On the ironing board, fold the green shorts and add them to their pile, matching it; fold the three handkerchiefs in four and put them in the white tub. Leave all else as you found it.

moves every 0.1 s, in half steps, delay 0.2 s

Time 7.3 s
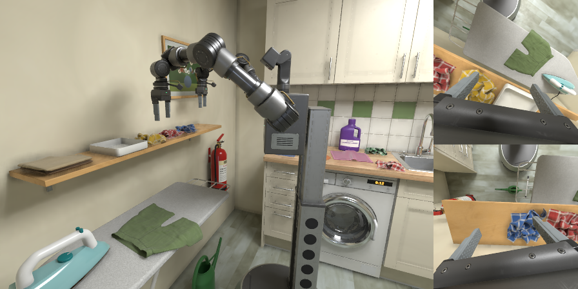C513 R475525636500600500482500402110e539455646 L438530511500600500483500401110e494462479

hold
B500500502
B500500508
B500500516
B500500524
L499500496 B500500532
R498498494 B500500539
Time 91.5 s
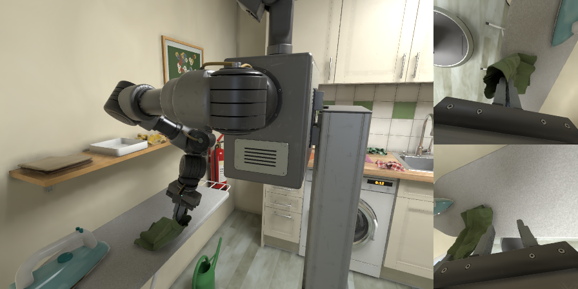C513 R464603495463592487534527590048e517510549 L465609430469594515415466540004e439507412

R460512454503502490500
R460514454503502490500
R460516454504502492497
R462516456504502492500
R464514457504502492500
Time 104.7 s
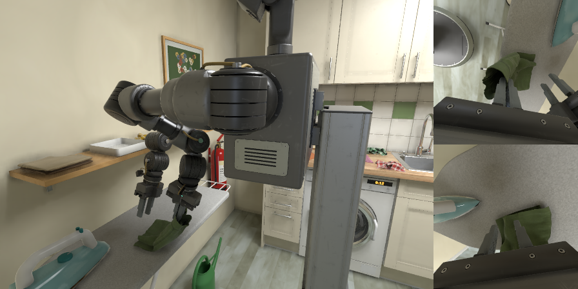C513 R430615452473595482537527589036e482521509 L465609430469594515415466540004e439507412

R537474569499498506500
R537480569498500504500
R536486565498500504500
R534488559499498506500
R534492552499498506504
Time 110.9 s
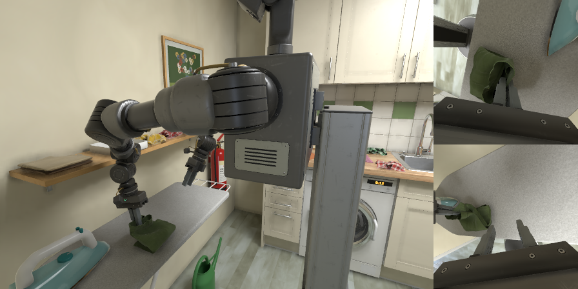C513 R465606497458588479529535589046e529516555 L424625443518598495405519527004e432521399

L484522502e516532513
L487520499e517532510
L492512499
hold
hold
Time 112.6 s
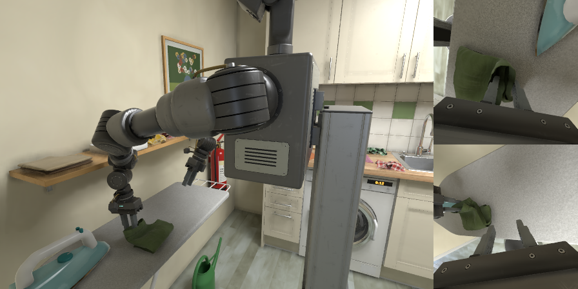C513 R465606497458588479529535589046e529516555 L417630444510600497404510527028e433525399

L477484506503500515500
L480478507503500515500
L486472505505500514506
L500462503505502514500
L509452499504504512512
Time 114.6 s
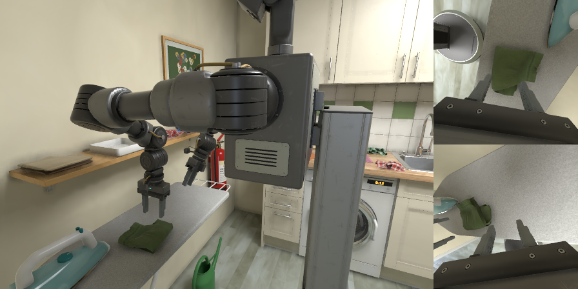C513 R465606497458588479529535589046e529516555 L441611441491600503407491535060e426510392

L509526499503498505500
L516550498504496509500e513534515
L517558500504496512500
L514556500504496512500
L512550499504496512500
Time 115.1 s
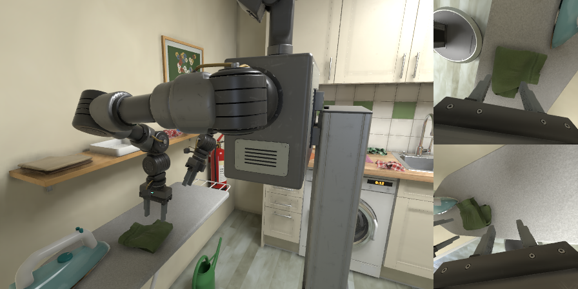C513 R465606497458588479529535589046e529516555 L443618441487599504406487533060e429516395

L509544499505496511500
L503540498503498508500
L502538499
L500534500
L500532500
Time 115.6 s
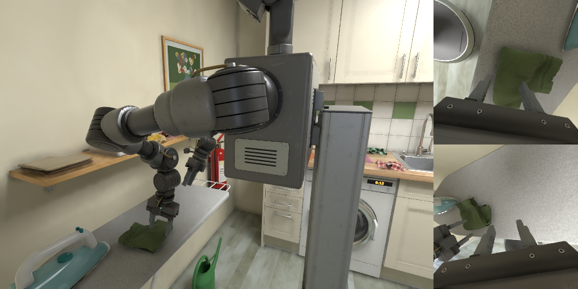C513 R465606497458588479529535589046e529516555 L445631441478597506407477529060e432526397

L500530500
L500524500
L502518499
L499512498
hold
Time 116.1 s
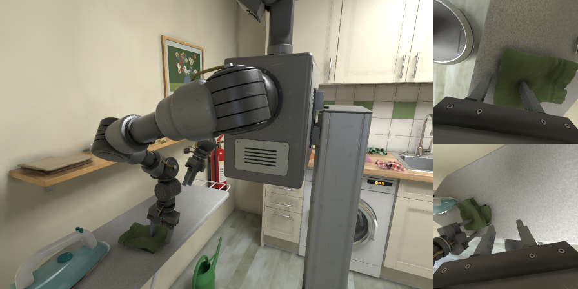C513 R465606497458588479529535589046e529516555 L445639441478597506407478530060e434532397

hold
hold
L496504501502500503494
L493504500502500506488
L491504501503500508500
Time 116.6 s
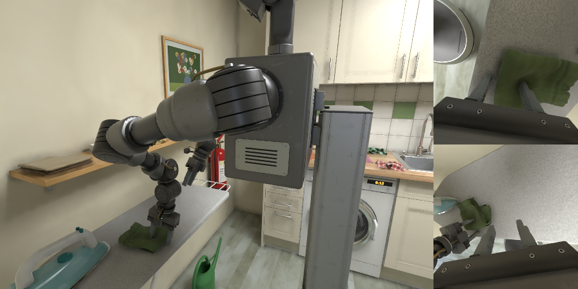C513 R465606497458588479529535589046e529516555 L446639441479598507407478530060e434532397

L492502503504500509493
L492502503503498510500
L492502503503500508490
L491502504503500508490
L494500502502500506497
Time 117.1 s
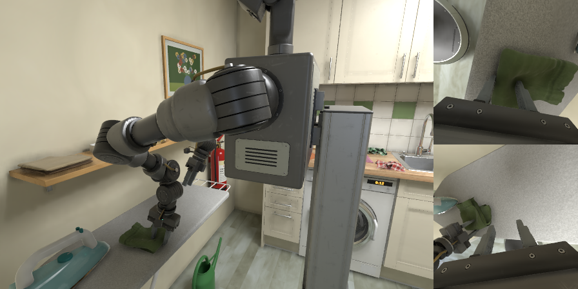C513 R465606497458588479529535589046e529516555 L444639441472596509409471529035e435533398

L494500502502500506500e503510498
L494500502503500508490e503514493
L496498501503500508500e502510496
L493498500502500506493
L494498502502500506500
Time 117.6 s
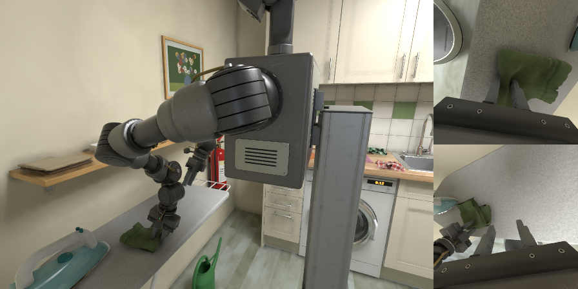C513 R465606497458588479529535589046e529516555 L443639442467594511411465528023e435535397

L494498502502500506492
L496498501502500506492
L496500501501500504495
L496500501501500502495
L497502500
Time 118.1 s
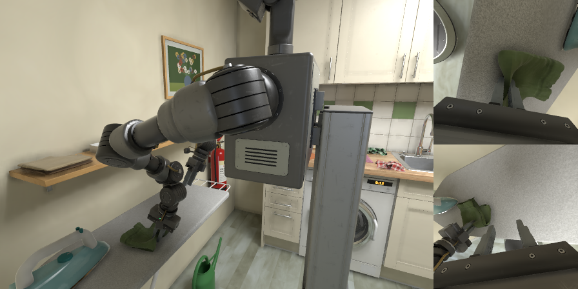C513 R465606497458588479529535589046e529516555 L441638442462592512413460528008e436535398

hold
hold
hold
L498486501501500504500
L498468501503500508500
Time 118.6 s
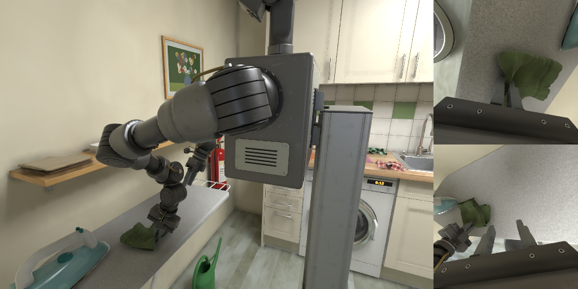C513 R465606497458588479529535589046e529516555 L441638442461591512413459527007e436535398

L498460501503500508500
L500460500501500509500
L500460500503500510500
L498460501503500510500e503476518
L498460501503500508500e504474517
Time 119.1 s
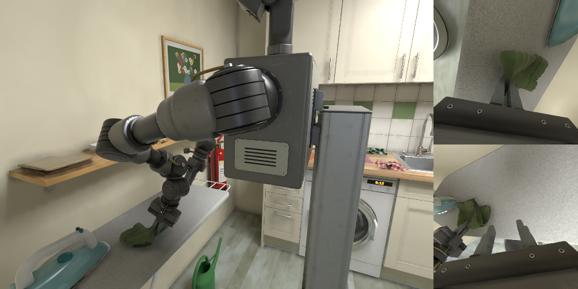C513 R465606497458588479529535589046e529516555 L441629442454588515416452527007e435531400

L498462501503500508500
L500476500
hold
hold
hold
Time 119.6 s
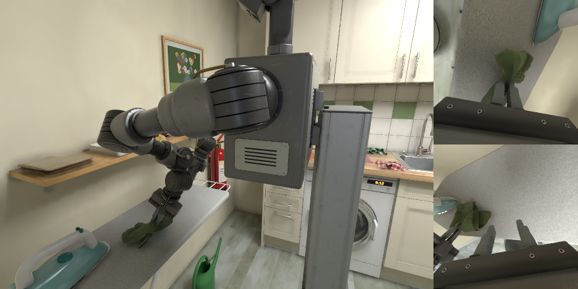C513 R465606497458588479529535589046e529516555 L440621443450585516419447526007e435526403

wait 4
R500484500 L490476500499500498500
R497470500500500497500 L483452500498502497500e483444497
R496462501 L478442501498502494500e482420498
R494462499500502497500 L480444499498502494500
R497464500499502496500e489464498 L479444498498502494500
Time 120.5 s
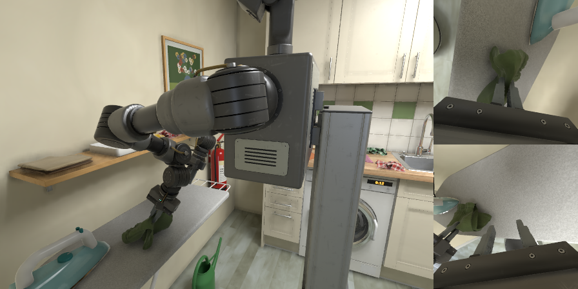C513 R464602497459589479530535589046e529512555 L438615443451586516418449527007e433516402

R496464498499500496500 L480444497498502494500
R494462499502500496500 L480444497498504494500
R492462499502500496500 L480444497498504494500
R493462497 L481444494498502494500
R494462499500500497500 L483444493497502495500e490446475
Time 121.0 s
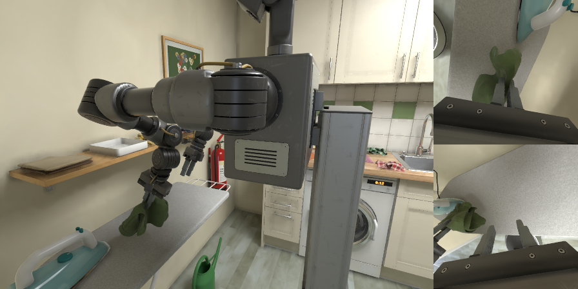C513 R463592497462590480532533589046e526503554 L433600442457589516416454530007e427502395

R494462499 L485444493498504497500e497430485
R493460500 L484444492e501428484
R494460499501500502500 L485442489500502500500e498440477
R493458497 L486442488500502500500e496450471
R490458497 L485442486500504500500e496452466
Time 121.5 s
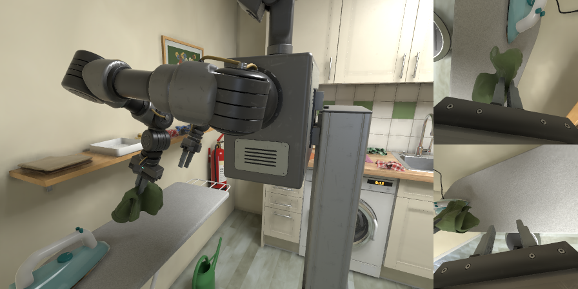C513 R461582497463591480532533589046e525495553 L428585440460590515416457533007e426486389

R489458495501500502500 L483442483
R489458495 L483442483500502500500
R490460497 L484442484500502500500
R490458497500500503500 L486442483500504500500
R490458497 L486442483
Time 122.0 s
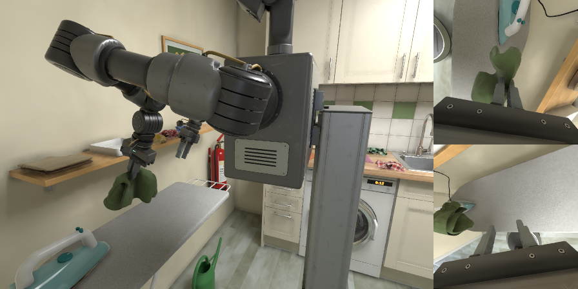C513 R458570496461590481532532589046e525488552 L424569436461590517416457535007e426474379

R489458495501500502500 L484444484500502500500
R487458495 L483446483500502500500
R486460498501500502500 L483446483500504500500e508462463
R485460496 L481448484e509462464
R487462495501500502500 L481450487500502500500
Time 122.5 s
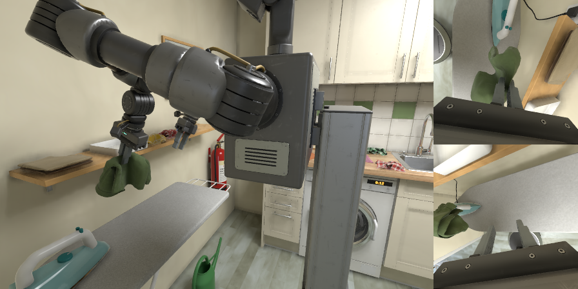C513 R456559495460590481531533589046e525481551 L420554431461590518417457537007e427464368

R486460498e496468488 L481450487500502500500
R483462497501500502500 L478450489501502504500
R482460495501500504500 L473450490504502509500
R479460495502500506500 L470450489505500511500e520460473
R477458495502500506500 L467448491505500511500e524454475
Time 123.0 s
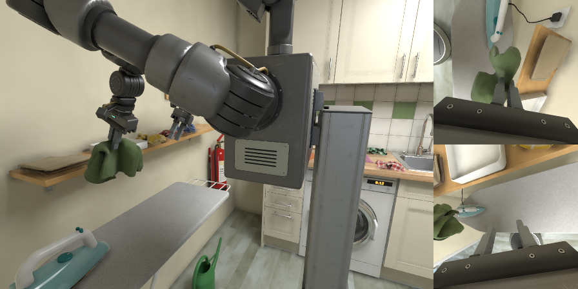C513 R451549494458589482531532590046e524474548 L414541428460590519419456539007e429457359

R474458494500498507500 L464448494505500511500e519468475
R472458495500498507500 L462450495505500511500
R470462496502500506500 L458452496505500511500
R469462495502500506500 L456454497505500511500
R468466496501500504500 L456462500505500511500
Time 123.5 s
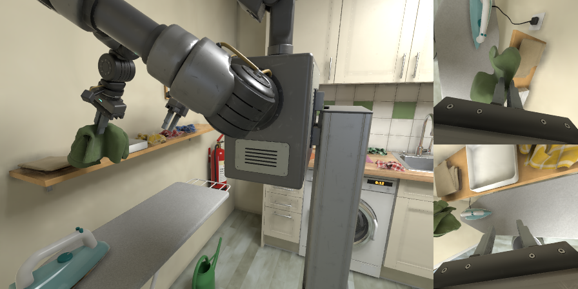C513 R445538493453587482528533590046e522469545 L405527426451584523424446536007e433449352

R469470498501500504500 L458468503505500511500
R470476499502500506500 L460478506505500511500
R470478499502500506500 L463486509505500511500
R470482499500498507500 L464494511505500511500
R470486499501498509500 L464496511505500511500
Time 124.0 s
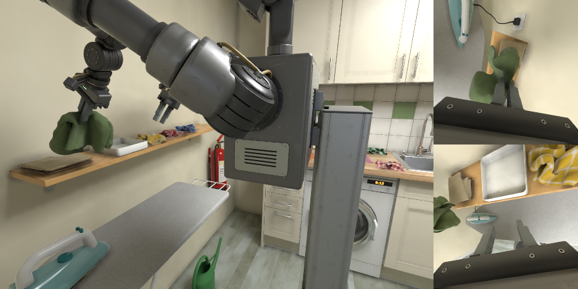C513 R436530492449585483526534591046e519466541 L393519426444578527430437533007e433450349

R468488500501500509500 L462498512506500513500
R468488500501500509500e489494491 L463500514506500513500
R470490502503498508500 L463500514505500511500
R470490502503498508500 L462500515505500511500
R468492503501500509500 L462500515505500511500
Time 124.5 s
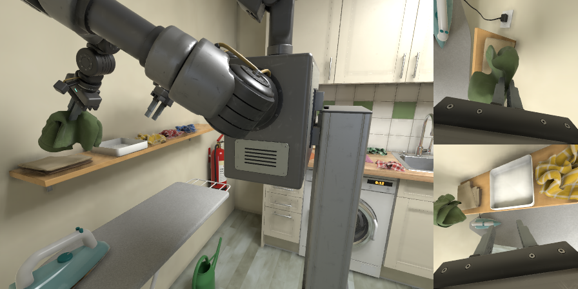C513 R428526492444581484523534591046e516465539 L383518430436571531436429530007e430454350

R466492504501500509500 L461500518505500511500
R466494504501498509500 L461502518505500511500
R466494504501498509500 L459502519506500513500
R467496506500500507500 L459502519506500513500
R469496505500500507500 L463502517505500511500
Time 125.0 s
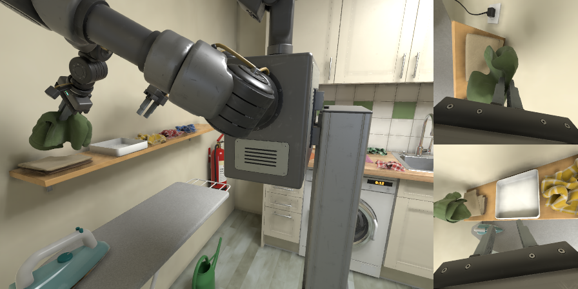C513 R419524492438577484519534592046e513467538 L372519434430563533443422527007e427459353

R481498504 L475500510
R494500502501500502500
hold
L504498499501500502500
hold
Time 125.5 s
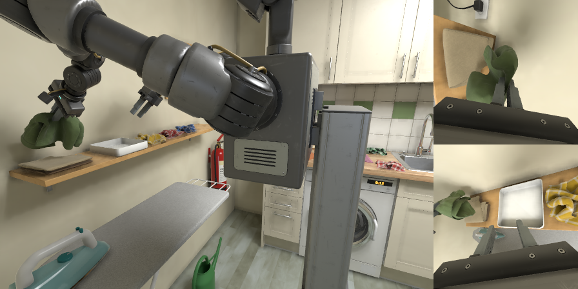C513 R413524493435574484517535592046e511468537 L365519437426558535448418525007e426462354

hold
hold
hold
hold
hold
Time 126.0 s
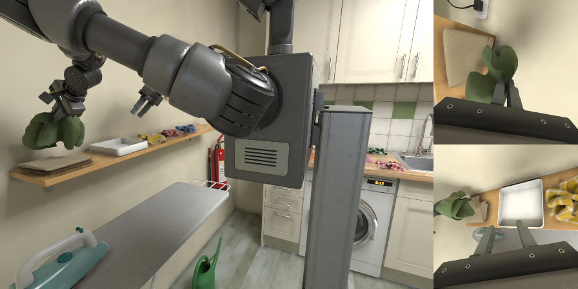C513 R413524493435574484517535592046e511468537 L366519437426557535448418525007e426462354

hold
L502498499
hold
hold
hold
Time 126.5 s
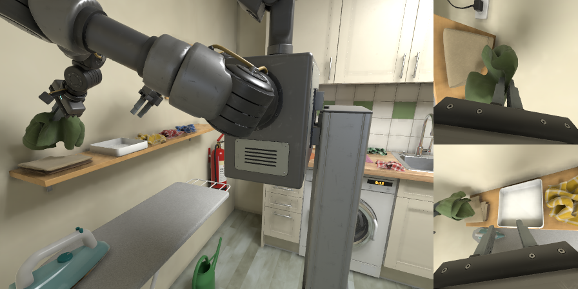C513 R413524493435574484517535592046e511468537 L366519437426557535448418525007e426462354

hold
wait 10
L491502519
L483504534499498498500
L480508541498496497500
L481512538
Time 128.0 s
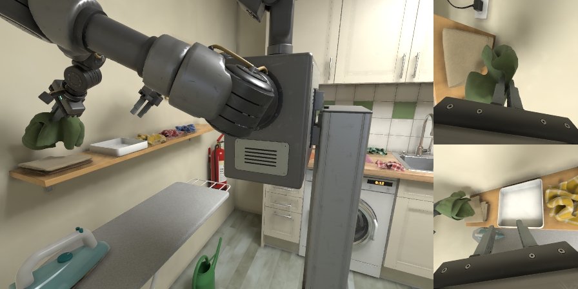C513 R413524493435574485517534592046e511468537 L364520439426558535448418524007e426463358

L483514532499498498500
L489514522500496497500e504506537
L493514515500496497500
L497514510499498498500
L500520507500500503500
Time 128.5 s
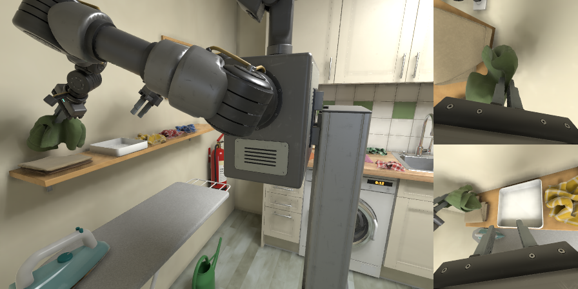C513 R413524494435574484517535592046e511468537 L360523448427560532444420524007e426466368

L501524504502500506500
L501528502505500507500
L502528499505500507500
L503532498503500508500
L504532499503500508500
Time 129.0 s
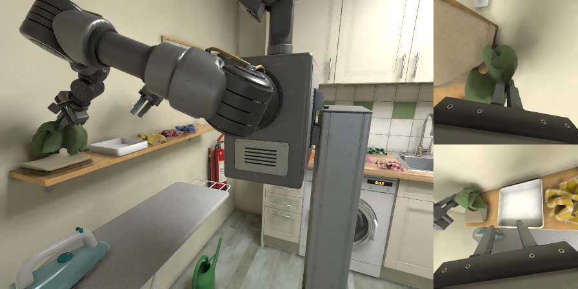C513 R413524494435574484517535592046e511468537 L360529449425558532447418523007e424470369

L503520500
hold
hold
hold
hold
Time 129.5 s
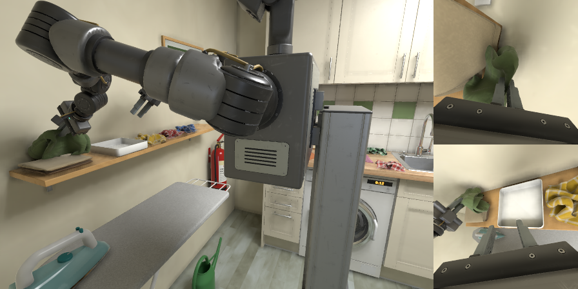C513 R413524493435574484517535592046e511468537 L360535449423554533450416521007e423473369

hold
L500500500
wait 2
L499500488501500502500
L498500480502500506500
L496502473502500506500
L496504473503500505500
L498506477503500505500e496500481
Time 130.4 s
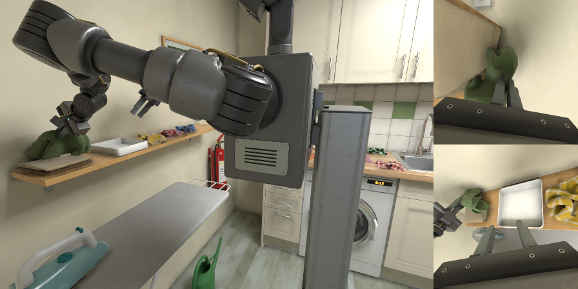C513 R413524494435574484517535592046e511468537 L360535447422552533452415521007e422474365

L499506478502500506500
L502504482502500506500
L503508483502500506500
L503510483503500508500
L503514483504500509500
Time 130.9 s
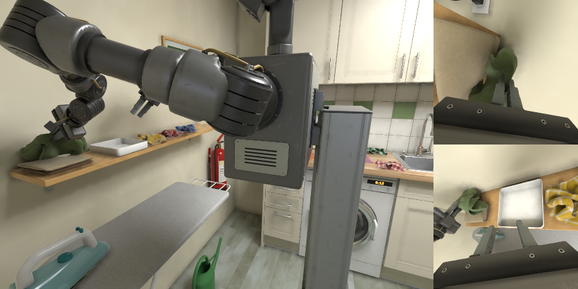C513 R413524493435574484517535592046e511468537 L360537441419548534456412519007e421474360

L506518484505500511500
L508522484505500511500
L511524485505500511500e490528485
L511524487504498509500e489536481
L507516493502498506500e492528486
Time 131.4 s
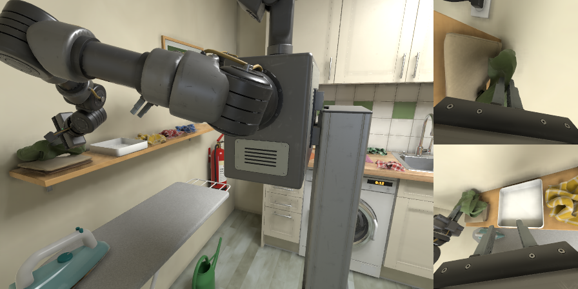C513 R413524493435574484517535592046e511468537 L361541436416539536464408515007e419479355

hold
hold
hold
hold
hold
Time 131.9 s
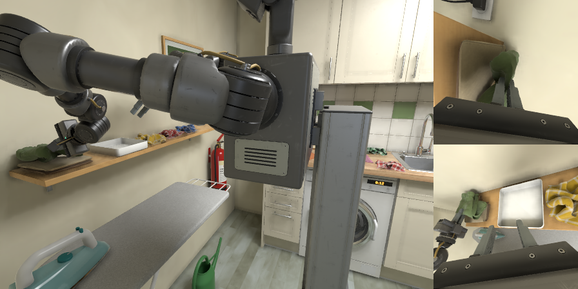C513 R413524493435574484517535592046e511468537 L362544435414536536467407514007e418483354

hold
L503508498502500503500
L508516497502500506500
L509520496503500508500
L508516497503500508500
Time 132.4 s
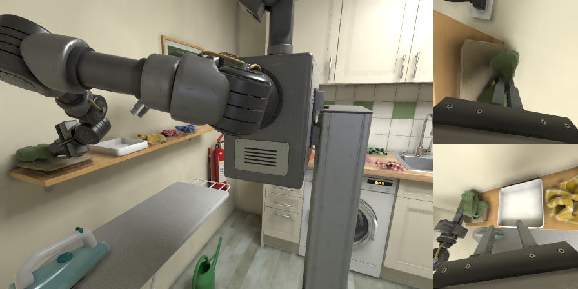C513 R413524493435574484517535592046e511468537 L363546435413534536469406513007e418484353

L508518494502500506500
L509518496502500506500e498516497
L509520496503500508500e497520495
L508518497503500508500e496516498
hold
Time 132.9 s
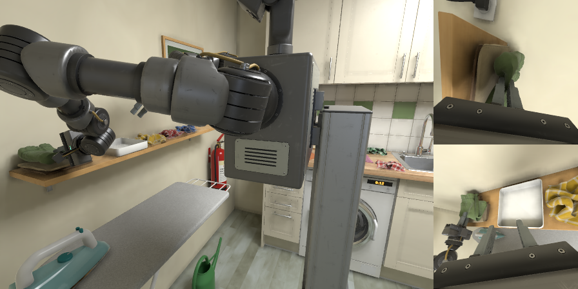C513 R413524493435574484517535592046e511468537 L366551434411528537475404511007e417488353

L502502499
hold
hold
hold
L500500500
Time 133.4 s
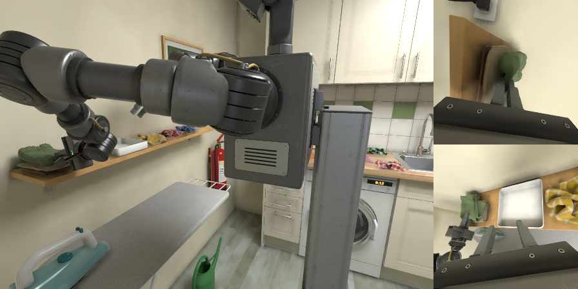C513 R413524493435574484517535592046e511468537 L366552434411526537476403510007e417490353

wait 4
L508502494
L513502491500500500505
L510502490
L504498495500500500509
L502496499
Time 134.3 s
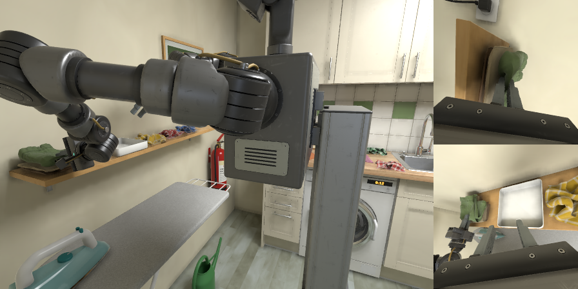C513 R413524493435574484517535592046e511468537 L368553432411526537476403511009e417490352

L501496502500500500508
hold
L500498500
hold
hold
L506498498
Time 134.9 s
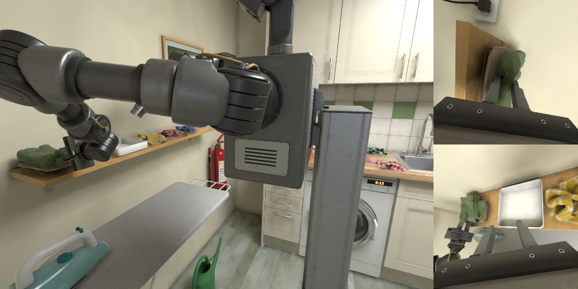C513 R413524493435574484517535592046e511468537 L368552432411526537476403511024e417490351

L511498495
L517498493
L524496488
L530494486
L532494487
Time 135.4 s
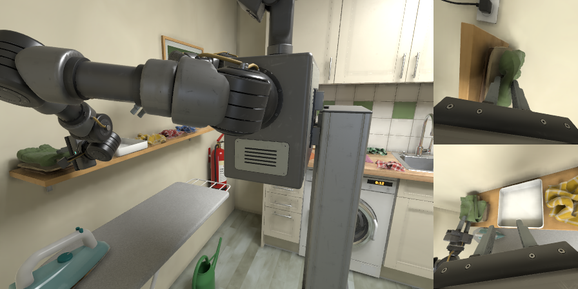C513 R413524493435574484517535592046e511468537 L371551431411526537476403511024e417490349

L533494484
L534494489502500499503
L531492495498502494500e498564470
L524490495496502491500e501594470
L516488491495500489500e504604492
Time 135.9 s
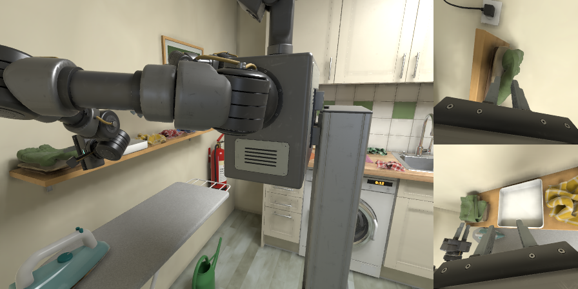C513 R413524493435574484517535592046e511468537 L380550428412528538474404511027e417500342

L519484492495500486500e499532530
L523474494494500485500e495412562
L522462489491498484503e504330561
L524456483488496484500e516332540
L528456480490498483500e524370517
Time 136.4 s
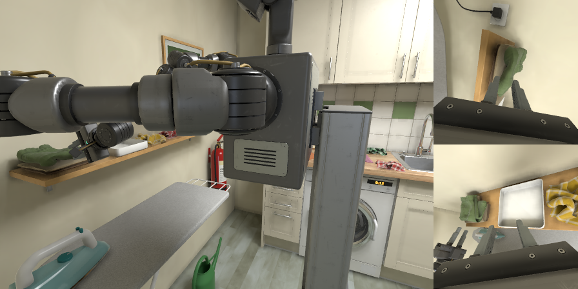C513 R413524493435574484517534592046e511468537 L386545425417541538462409516030e417495349

L517474486494498487500
L503492490
hold
hold
hold
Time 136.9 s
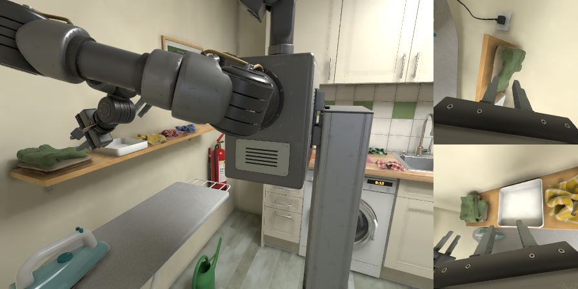C513 R413523493435574485517534592046e511468537 L390539422420550534454413519030e420478351

hold
L504496502
L504496502
hold
hold
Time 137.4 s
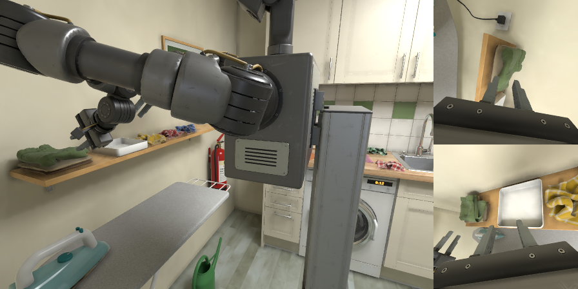C513 R414524493435574484517535592046e511468537 L390538423420550534454413520030e420477352

hold
hold
R503498505502502499500 L497490502489510498500e505482482
R504498509505504497500 L491480504477518499503e511464470
R504498509507504495500 L486474505474522498500
